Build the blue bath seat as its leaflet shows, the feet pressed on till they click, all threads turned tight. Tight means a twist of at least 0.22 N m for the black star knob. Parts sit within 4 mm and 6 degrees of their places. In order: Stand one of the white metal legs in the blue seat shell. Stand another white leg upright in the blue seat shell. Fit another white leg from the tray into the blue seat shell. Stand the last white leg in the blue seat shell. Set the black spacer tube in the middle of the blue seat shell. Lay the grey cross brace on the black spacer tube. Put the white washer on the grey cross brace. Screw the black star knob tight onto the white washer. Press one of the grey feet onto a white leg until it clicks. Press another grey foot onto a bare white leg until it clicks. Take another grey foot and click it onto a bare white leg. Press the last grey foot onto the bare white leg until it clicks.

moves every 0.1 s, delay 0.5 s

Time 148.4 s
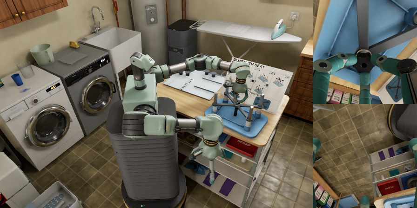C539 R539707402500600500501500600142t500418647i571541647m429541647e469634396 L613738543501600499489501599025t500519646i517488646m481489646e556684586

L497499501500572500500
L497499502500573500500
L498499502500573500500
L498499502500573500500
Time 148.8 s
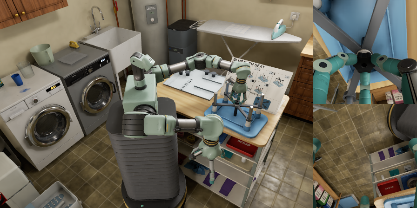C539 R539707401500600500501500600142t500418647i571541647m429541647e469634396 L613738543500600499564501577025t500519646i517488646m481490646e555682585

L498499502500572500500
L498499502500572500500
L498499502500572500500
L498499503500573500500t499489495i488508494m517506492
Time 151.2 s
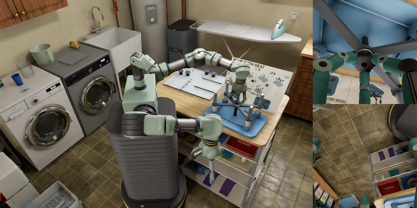C539 R539707402500600500501500600142t500418647i571541647m429541647e469634396 L612738543501600501401501489026t500520647i519489647m482489646e554674583

Lt500504500i503498500m497498500
Lt500507499i504497500m495497500
Lt500505500
Lt500503500
hold
L498498501500498500500
L499499501500486500500
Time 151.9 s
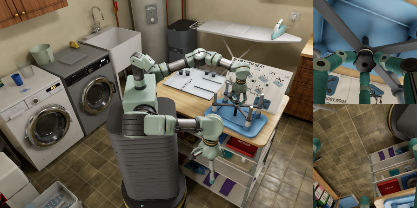C539 R539707401500600500501500600142t500418647i571541647m429541647e469634396 L612738543501600501401501489033t500524647i522488647m479488646e554674583

L499499501500471500500
L499499501500454500500e502508498
L498499501500441500500
L499499501500433499500
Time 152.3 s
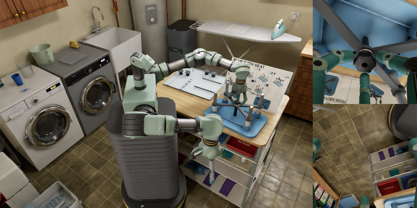C539 R539707401500600500501500600142t500418647i571541647m429541647e469634396 L612738543501600501401501489042t500529647i525486647m475485646e554674583

L499499502500430499500
L499499501500429500500
L498499502500429500500
L498499501500429500500
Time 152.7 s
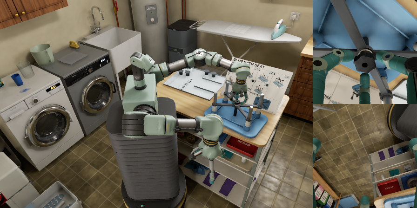C539 R539707401500600500501500600142t500418647i571541647m429541647e469634396 L612738543500600501410501457042t500529647i525486647m475485646e554675583

L498499501500429500500
L499499501500429500500
L499499501500429500500
L498499501500429499500
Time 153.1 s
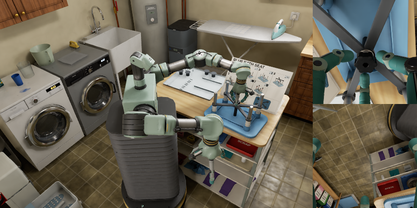C539 R539707401500600500501500600142t500418647i571541647m429541647e469634396 L612738543499600501474501403042t500529647i525486647m475485646e555677583

L498499501500429499500
L498499502500429500500
L498499501500429500500
L499499501500428500500
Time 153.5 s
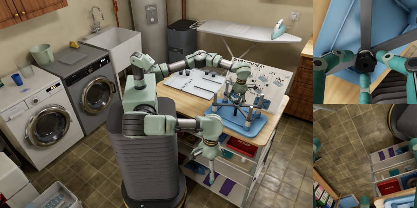C539 R539707401500600500501500600142t500418647i571541647m429541647e469634396 L612738543499600501550501413042t500529647i525486647m475485646e555678583

L499499501500428500500
L499499501500429500500
L498500502500429500500e502512501
L498500501500429500500
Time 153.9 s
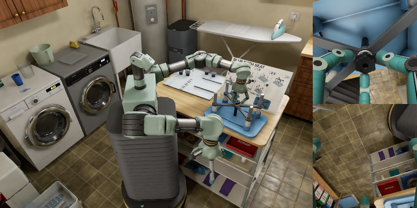C539 R539707402500600500501500600142t500418647i571541647m429541647e469634396 L612738543499600500594501465042t500529647i525486647m475485646e555679584

L498500501500429500500
L499499501500429500500
L498499501500429500500
L498499501500429500500
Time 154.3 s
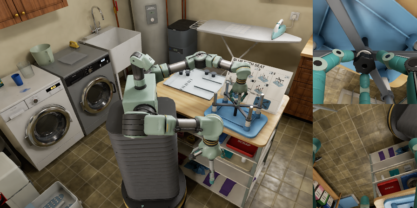C539 R539707401500600500501500600142t500418647i571541647m429541647e469634396 L613739543499600499591501542042t500529647i525486647m475485646e555680585

L498499501500430500500
L498499501500436500500
L499499501500446500500
L499499501500464500500
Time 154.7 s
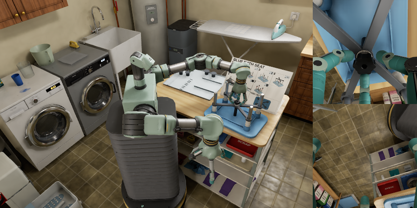C539 R539707402500600500501500600142t500418647i571541647m429541647e469634396 L612739543500600499535501594042t500529647i525486647m475485646e556684586

hold
L498499501500492500500
hold
hold
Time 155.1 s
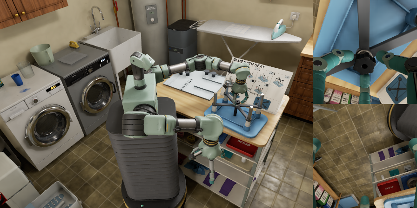C539 R539707401500600500501500600142t500418647i571541647m429541647e469634396 L612739543501600500455501589042t500529647i525486647m475485646e556686586

hold
hold
Lt500491500i492504500m506504501
Lt500488500i489506500m509506501
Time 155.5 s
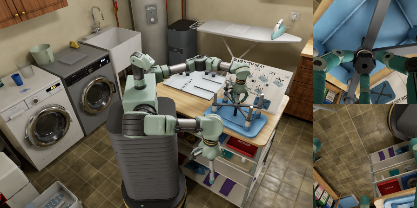C539 R539707401500600500501500600142t500418647i571541647m429541647e469634396 L612739543501600500441501581042t500529647i525486647m475485646e556687586

L499498501t500488500i489506500m510506500
Lt500498499i497502498m503502498
Lt500495496i492505494m507504495
Lt500491494i486508491m512507492
L499498502500508499500t500490495
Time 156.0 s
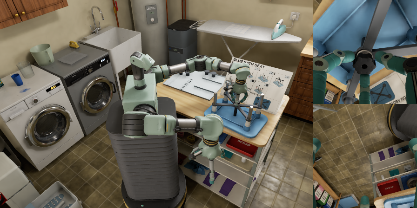C539 R539707401500600500501500600142t500418647i571541647m429541647e469634396 L612739543500600500440500580034t500524647i522488647m478487647e556687586

L498497502500521499500m510507495
L498497502499538499500i487507494m510506495
L499497502499554500500t500491496
L499497502500564500500i488508494
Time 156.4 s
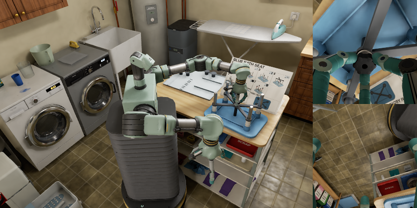C539 R539707401500600500501500600142t500418647i571541647m429541647e469634396 L612739543500600500441500580026t500521646i519489646m482489646e556687586

L499497502500569500500
L499498501500570500500
L499497501500571500500
L499497501500571500500i489509494m512505495
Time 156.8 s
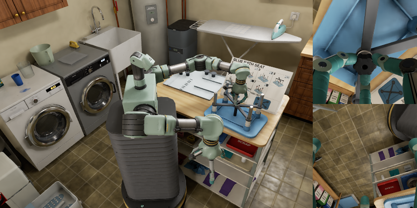C539 R539707401500600500501500600142t500418647i571541647m429541647e469634396 L612739543501600499463501593026t500520646i518489646m481490646e556686587

L499498501500572500500
L499498501499572500500
L498497501499572500500
L498498501499572500500
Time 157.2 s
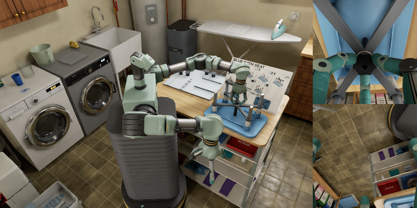C539 R539707401500600500501500600142t500418647i571541647m429541647e469634396 L612739543499600499545501589026t500520646i518489646m481490646e556683586

L498498501500572499500
L498498501500572499500t500493497i491508495m510504496
L498497502500571500500
L498498502500571500500
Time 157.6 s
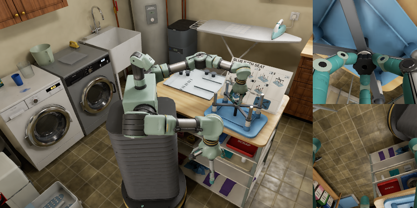C539 R539707401500600500501500600142t500418647i571541647m429541647e469634396 L612739543499600499592501540026t500520646i518489646m481490646e555681585

L498498502500571500500t500494498i493507496m508502497
L498498502500572500500i492507496
L498498502500572500500t500492497i491508495m510503496
L498498502500572500500t500493497i493506496m508502497
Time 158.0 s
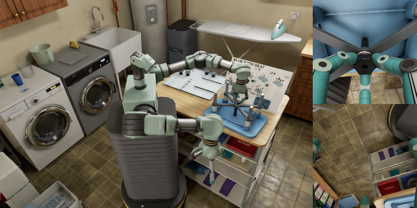C539 R539707401500600500501500600142t500418647i571541647m429541647e469634396 L612739543499600500593501463026t500520646i518489646m481490646e555679584

L498498501500571500500t500492497i492507496m509502497
L498498502500571500500t500491496i490508495m510503496
L498498502500571500500t500490495i488508494m511504495
L498498502500572500500e501502498
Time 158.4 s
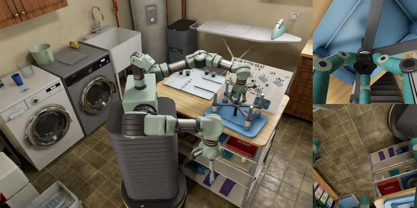C539 R539707401500600500501500600142t500418647i571541647m429541647e469634396 L612739543499600501530501405026t500521646i519490646m481490646e555677583

L499498502500572500500t500490496
L499498502500568500500
L498498502500560500500
L498498502500545500500
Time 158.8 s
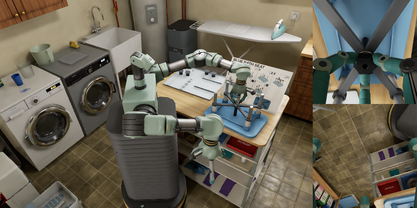C539 R539707401500600500501500600142t500418647i571541647m429541647e469634396 L612739543500600501462501407026t500521646i519490646m482490646e555676583

L499498502500527500500
hold
Lm509506496
hold
